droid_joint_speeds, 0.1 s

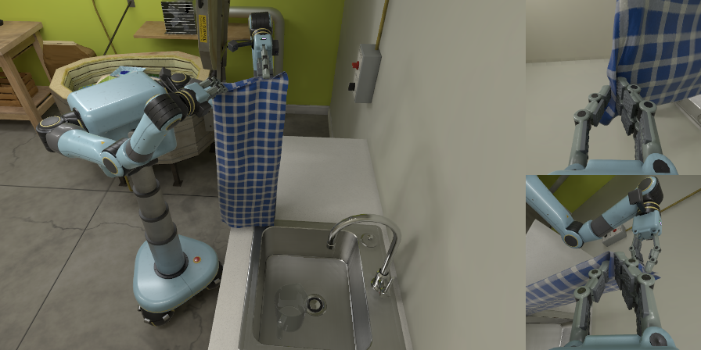R joints 94 -18 49 86 -101 81, 478 144 1539, -36 91 -21, 41 35 84, 3. L joints 83 29 98 66 -107 93, 530 273 1546, 76 -55 -33, -27 19 -94, 5. Torso joints 512. Camera 1243 -339 2031, -56 47 -68, 65 76 -1

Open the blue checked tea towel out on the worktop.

[0.02, -0.01, -0.10, 0.02, 0.02, -0.07, 1.00, 0.00, 0.02, -0.03, 0.01, 0.02, -0.03, 0.96, 0.000]
